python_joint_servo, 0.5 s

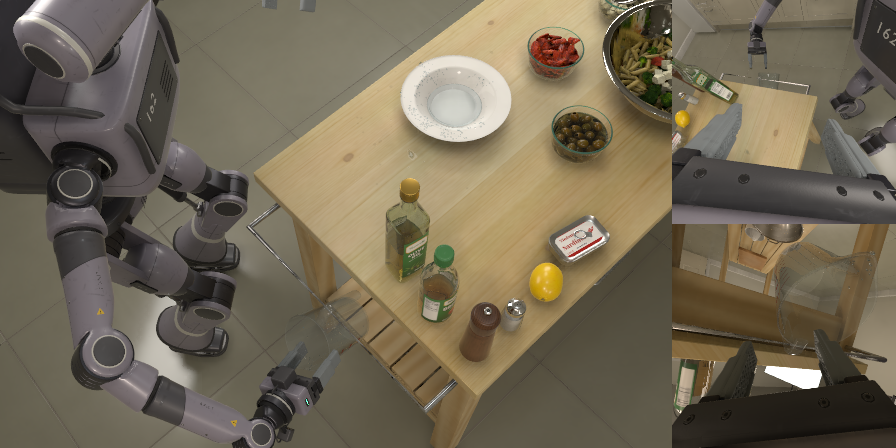R joints 68 73 -101 60 1 70 38, 475 -439 825, 44 84 -32, -87 31 -40, 68. L joints 109 32 -62 78 -48 92 -68, 417 74 1222, -11 -73 -67, -75 51 -43, 94. Torso joints 302. Camera 609 -853 2116, -8 48 -88, 100 6 -6
right.servo_j([1.183, 1.269, -1.765, 1.048, 0.020, 1.219, 0.662])
right.gripper.move(0.068)
left.servo_j([1.898, 0.551, -1.077, 1.357, -0.844, 1.598, -1.186])
left.gripper.move(0.094)
torso.move(0.302)

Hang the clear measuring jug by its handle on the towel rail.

right.servo_j([1.258, 1.489, -1.729, 1.188, -0.078, 1.301, 0.753])
right.gripper.move(0.094)
left.servo_j([1.898, 0.550, -1.077, 1.355, -0.844, 1.598, -1.187])
